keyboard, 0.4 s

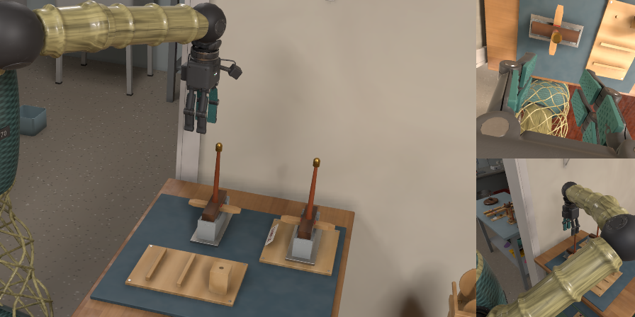R -31 660 1557, 1 100 0, -31 0 -95, 58. Camera 959, 4 43 90, 100 -8 0

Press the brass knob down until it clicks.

> a47 r16 s6
